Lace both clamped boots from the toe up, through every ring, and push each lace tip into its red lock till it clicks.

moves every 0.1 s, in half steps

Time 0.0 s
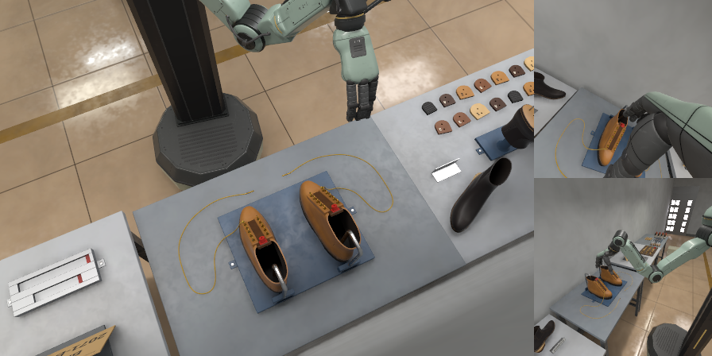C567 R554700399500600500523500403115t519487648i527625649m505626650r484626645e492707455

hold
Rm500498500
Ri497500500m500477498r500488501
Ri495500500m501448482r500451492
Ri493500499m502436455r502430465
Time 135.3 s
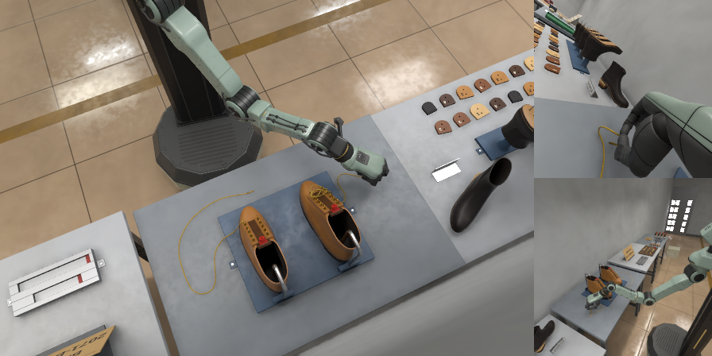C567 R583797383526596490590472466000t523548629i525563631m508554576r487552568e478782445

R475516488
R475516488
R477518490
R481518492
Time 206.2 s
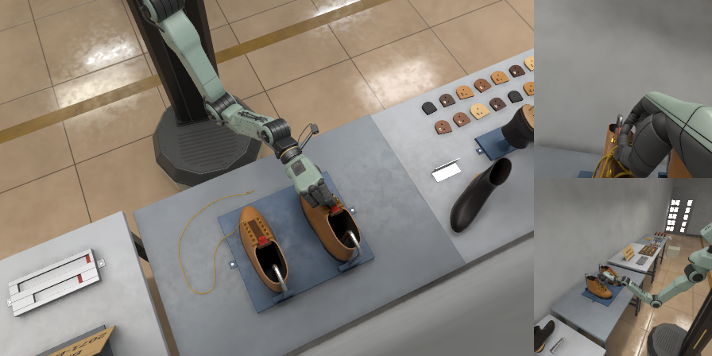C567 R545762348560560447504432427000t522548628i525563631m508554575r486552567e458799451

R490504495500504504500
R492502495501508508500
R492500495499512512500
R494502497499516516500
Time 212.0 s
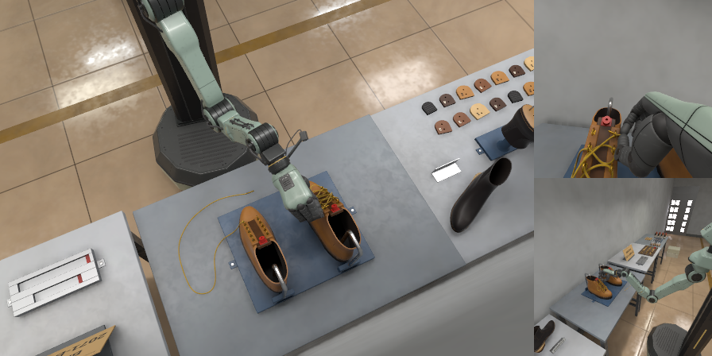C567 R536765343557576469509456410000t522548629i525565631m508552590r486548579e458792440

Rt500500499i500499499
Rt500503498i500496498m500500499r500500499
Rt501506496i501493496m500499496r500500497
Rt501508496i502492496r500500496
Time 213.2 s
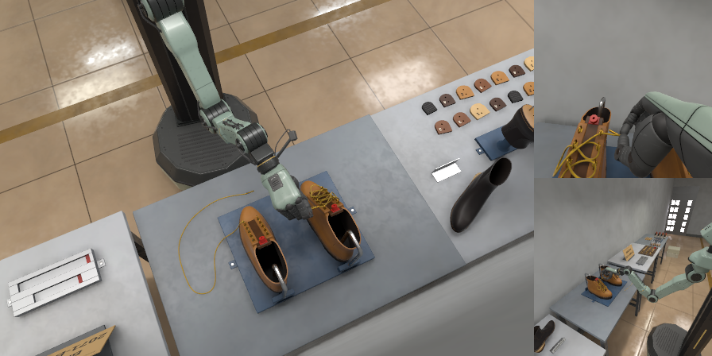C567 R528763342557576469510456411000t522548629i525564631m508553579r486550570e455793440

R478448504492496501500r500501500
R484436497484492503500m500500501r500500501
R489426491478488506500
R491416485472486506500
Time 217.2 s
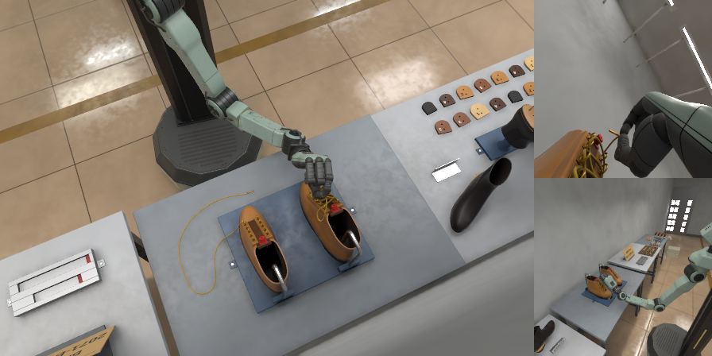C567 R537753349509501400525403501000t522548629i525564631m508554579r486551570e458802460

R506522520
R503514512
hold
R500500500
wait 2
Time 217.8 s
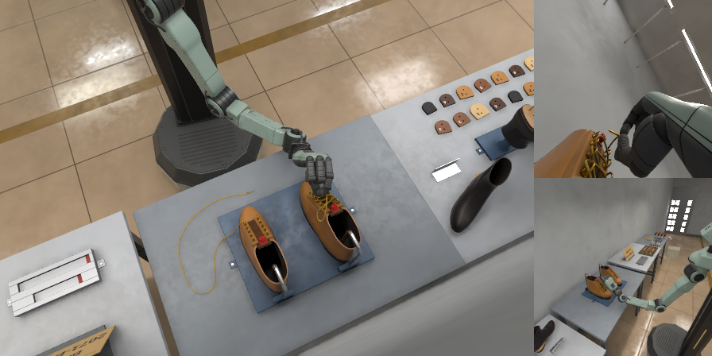C567 R538756352508501400525403501000t522548629i525564631m508554579r486551570e458803462

R500500498508498501500
R500500496516496501500
R500500496520494500500
R500500496522494502500
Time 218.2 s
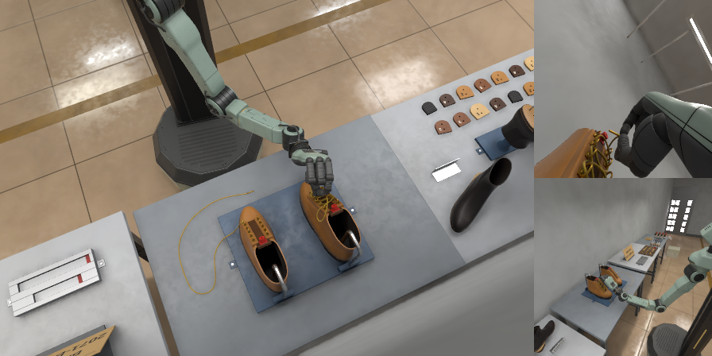C567 R538757351511511401525404492000t522548629i525564631m508553579r486551570e457804462

R500498496522494502500
R500498496522494502500
R500500496522494502500
R502500496522494500500
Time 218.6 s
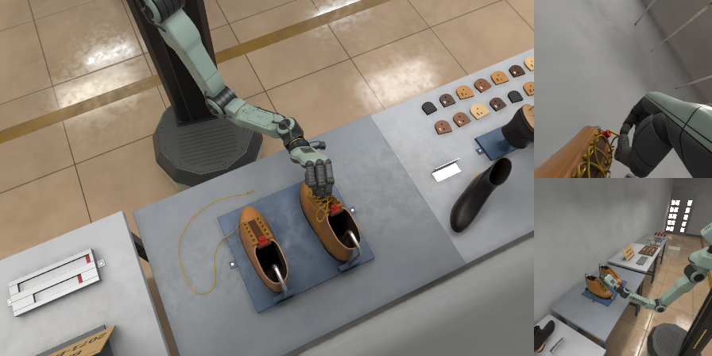C567 R539757350515528405528407477000t522548629i525564631m508553579r486551570e457803461

R502500496522492500500
R501502494524492502500
R499502494528492502500
R501502492530492501500
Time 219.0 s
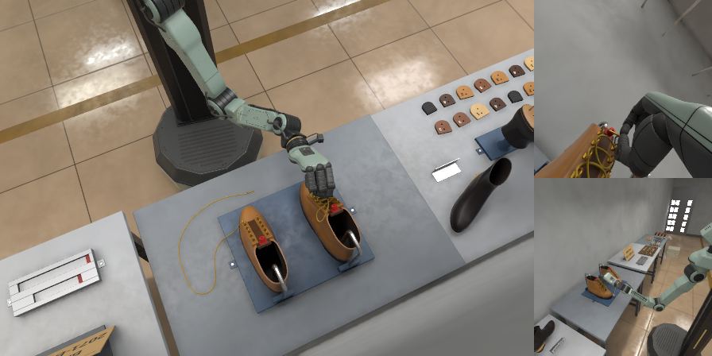C567 R539758349520545413530413462000t522548629i525564631m508553579r486551570e459802459

R503504490530492501500t501505497i501495497
R505506490522492502500t500504498i500496498
R505508490510496501500t500505497i500495497m500500499r500500499
R503508492504498500500t500504498i500496498
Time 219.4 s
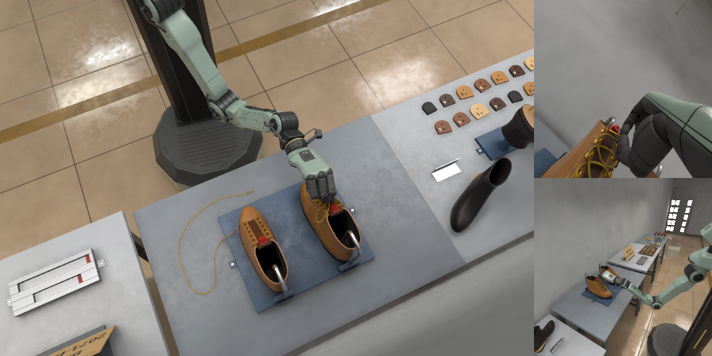C567 R540760347523558422533420450000t522548629i525564631m508553579r486551570e461799454

Ri501496498r500500501
Rm500500501r500500501
hold
hold
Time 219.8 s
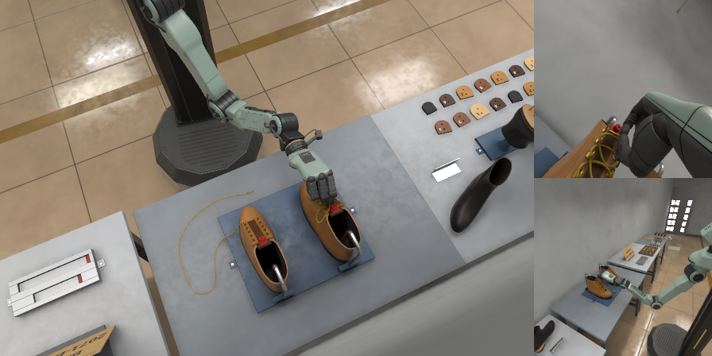C567 R540761347524559423534421449000t522548629i525564631m508553579r486551571e461799454

R500504502503510494500
R500506502505518488500
R504504502503512492500
R508502501t501505497i501495497m500500499r500500499
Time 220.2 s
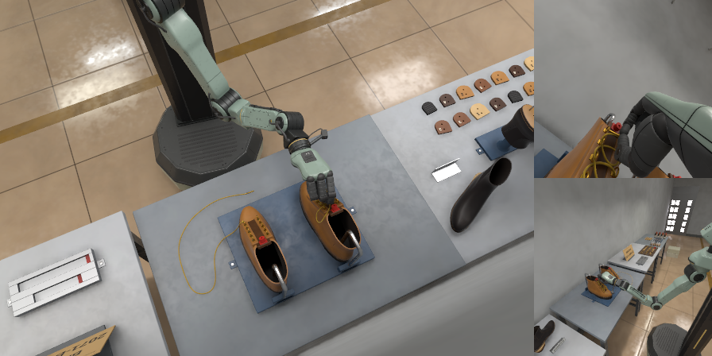C567 R541762347521560423525420445000t522548629i525564631m508554579r486551571e463798455

R508502501502498496500t500504498i500496498
R508504501503492492500
R508504499505486490500m500500501r500500501
R508504497507484485500i501496498
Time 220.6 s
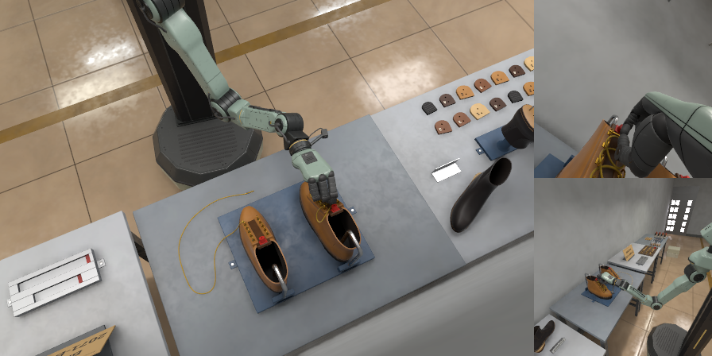C567 R543762347529560426524420445000t522548629i525564631m508553579r486551570e462798454

R508504497506482481500
R506504499506480481500
R506502501507480483500
R506502501507482485500
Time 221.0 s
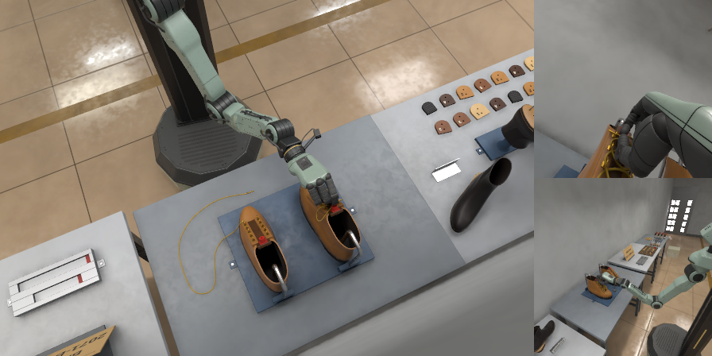C567 R545763348547559434521420443000t522548629i525564631m508554580r486551571e458799453

R504502500503490490500
hold
hold
hold
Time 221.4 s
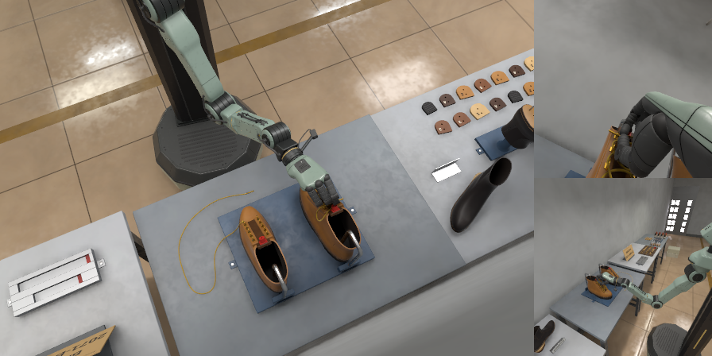C567 R546763348552558437520420443000t522548629i525564631m508554580r486551571e457800453

R502500502
hold
hold
hold
Rt500503498i500497498m500499501r500499501
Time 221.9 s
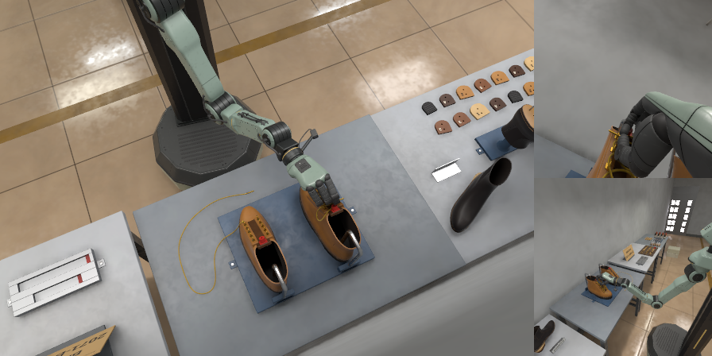C567 R547763348552558437520420443000t522548629i525564631m508554580r486551571e457800453

Rt500500499i500501499m500499504r500499504
Rt500496499i499505499m500500505r500498507
Rt500495500i499506500m500501505r500499507
Rt500495500i499505500m499501504r500499505
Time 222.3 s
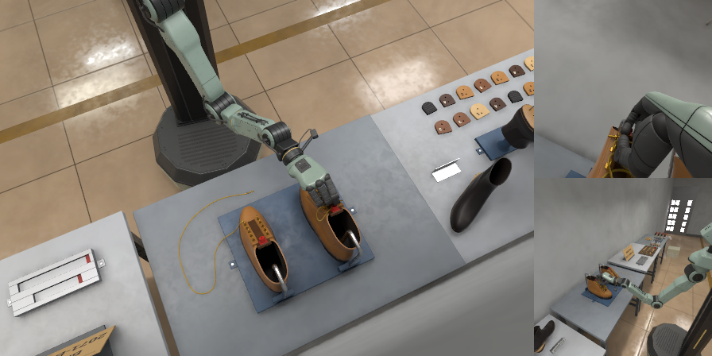C567 R547763348552558437520420443000t522545629i524568631m508553585r486548577e457800453

hold
Ri500501500m500500502
Rm500500502
R496496502
R493490507m500499502
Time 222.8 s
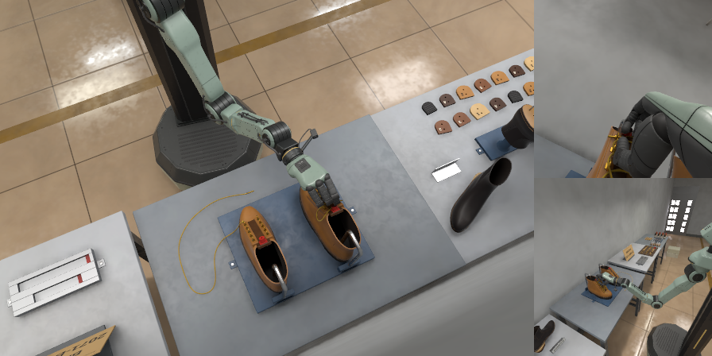C567 R546763348552558437520420443001t522542629i524571631m508553588r486548580e457800453

R489486509
R485484511
R489488509
hold
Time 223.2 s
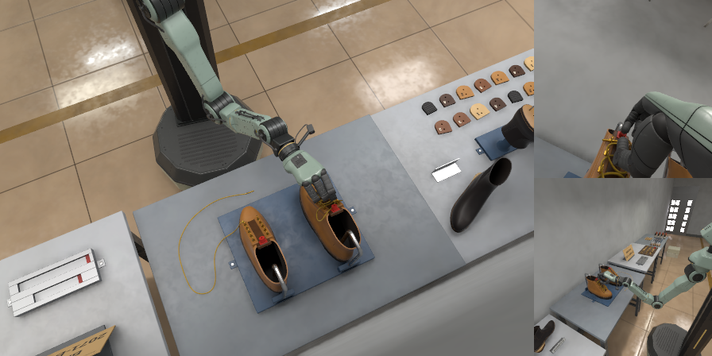C567 R544760350552558437520420443000t522542629i524571631m508552590r486548580e456801454

R500498500
hold
hold
R506498503501508512500
R513498509500518526500
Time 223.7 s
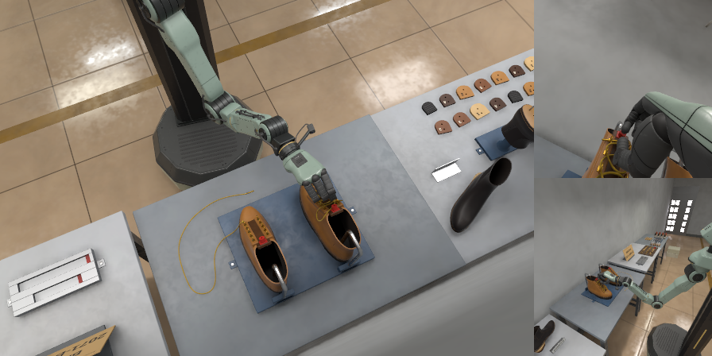C567 R544760350548560436522421442000t522542629i524571631m508552590r486548580e458800453

R517498511499522530500
R517500511498524528500
R517500507498524528500
R518502504499522530500
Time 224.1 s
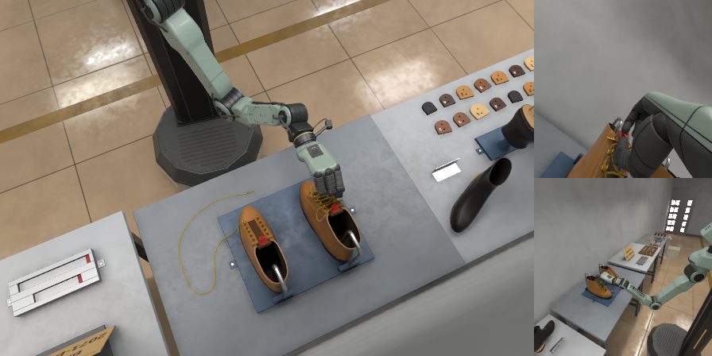C567 R546760352522567429528426439000t522542629i524571631m508552590r486548580e468795454

R520506504499522530500
R522510502499522530500
R524510500499522530500
R522510498498520526500
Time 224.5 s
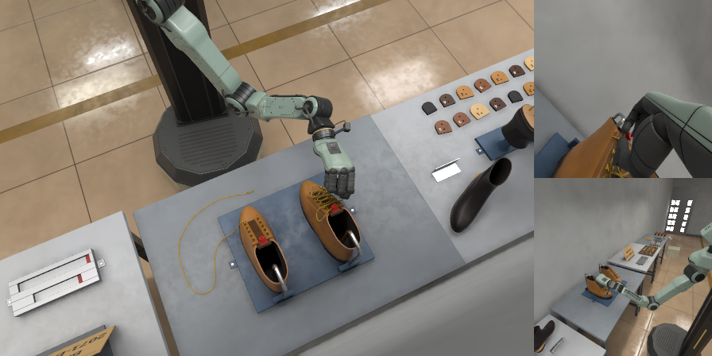C567 R550762352494568427534432435000t522542629i524571631m508552590r486548580e478788454

R514506499499512516500
R504502502501504506500
R498500500
hold
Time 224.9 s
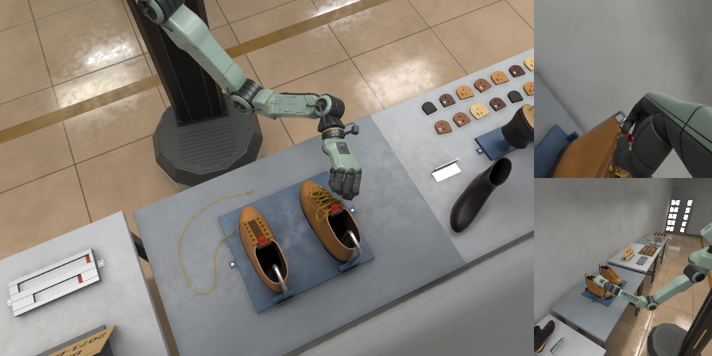C567 R551763352485567427535435433000t522542629i524571631m508552590r486548580e482785454

R500502498498500500500
R500506496490504497500
R500508496482508496500
R499510494482508498500
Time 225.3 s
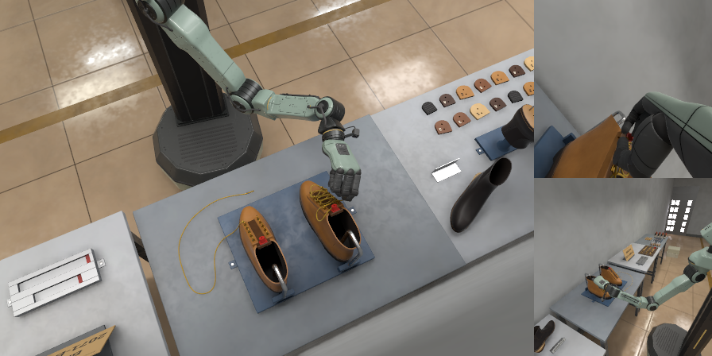C567 R551764351484562423532429437000t522542629i524571631m508552590r486548580e481786455

R501508494488506499500
R499506494
R499504494
hold
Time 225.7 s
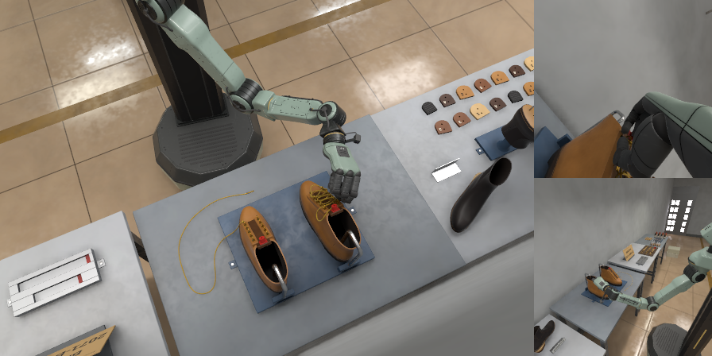C567 R551765350482558420530426440000t522542629i524571631m508552590r486548580e481787456

R500500498
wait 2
Rt500502500i500498500
Rt500505500i500495500
hold
Rt500504500i501495500
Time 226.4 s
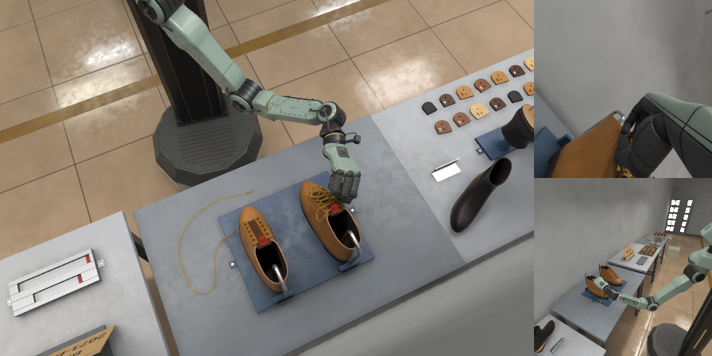C567 R551765350482558420530426440000t522545629i524568631m508552590r486548580e481787455

Rt500503500i501495500
R508502499t500503500
R516504499t500500499i500499499
R520506500501502508500t501502498i501497497m500500498r500500498
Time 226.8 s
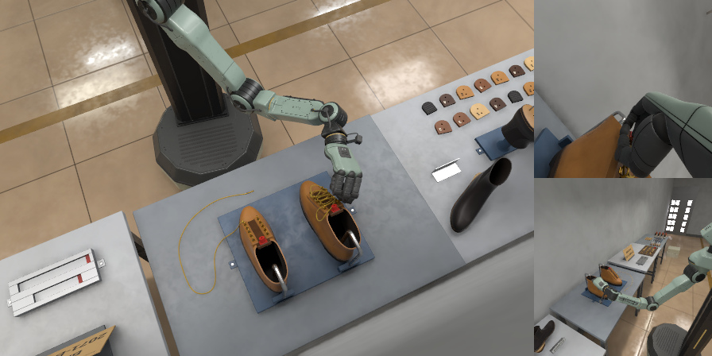C567 R553766349482558420530426440000t522548629i525564632m508552590r486548580e482786455

R518506502502504518500t501505497i501495496m500499496r500500496
R514506503502506528500t501506497i501494496
R508508503505508534500i501494497m500500496r500500496
R508510503505508534500m500500496r500500497
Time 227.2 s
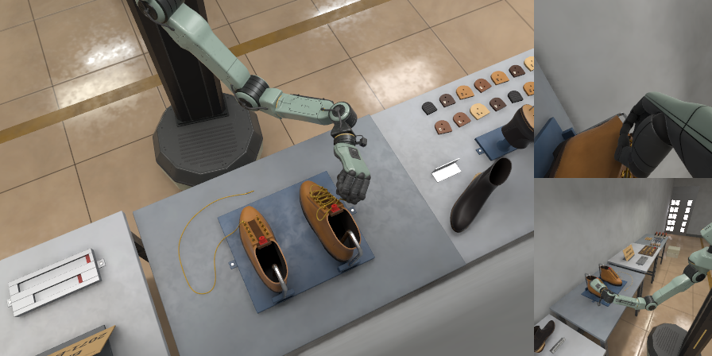C567 R555767350467554423541434437000t522548628i526563630m508552585r486548575e487781455

R508510503505508536500m500500496r500500497
R508510503505508536500m500500496r500501497
R506510503505508536500
R504512502505508534500i500495497m500500496r500501497
